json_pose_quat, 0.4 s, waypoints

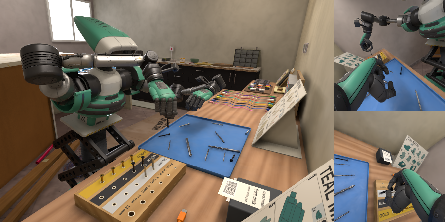R 548 -161 172, 7 -3 -100, 86 -50 7, 0, tips 17 35 106, 19 52 108, 7 44 67, -10 41 59, -22 41 54. L 500 148 110, -29 -33 -90, 16 91 -39, 12, tips 17 -28 106, 17 -66 108, 6 -44 74, -10 -40 66, -22 -39 60. Base. Camera 862 -737 426, -46 83 -32, 87 49 4
{"right": {"position": [0.548, -0.161, 0.172], "rotation": [0.027, 0.866, 0.498, 0.022], "gripper": 0.000, "thumb": [0.017, 0.035, 0.106], "index": [0.019, 0.052, 0.108], "middle": [0.007, 0.044, 0.067], "ring": [-0.010, 0.041, 0.059], "little": [-0.022, 0.041, 0.054]}, "left": {"position": [0.500, 0.148, 0.110], "rotation": [0.131, -0.106, -0.968, 0.187], "gripper": 0.012, "thumb": [0.017, -0.028, 0.106], "index": [0.017, -0.066, 0.108], "middle": [0.006, -0.044, 0.074], "ring": [-0.010, -0.040, 0.066], "little": [-0.022, -0.039, 0.060]}, "base": [0.000, 0.000, 0.000]}

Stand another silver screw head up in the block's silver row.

{"right": {"position": [0.549, -0.247, 0.154], "rotation": [0.044, 0.877, 0.479, 0.005], "thumb": [0.018, 0.038, 0.105], "index": [0.020, 0.048, 0.106], "little": [-0.021, 0.040, 0.054]}, "left": {"position": [0.482, 0.149, 0.091], "rotation": [0.014, -0.374, -0.923, 0.092], "thumb": [0.017, -0.027, 0.106], "ring": [-0.010, -0.040, 0.065], "little": [-0.021, -0.039, 0.060]}}
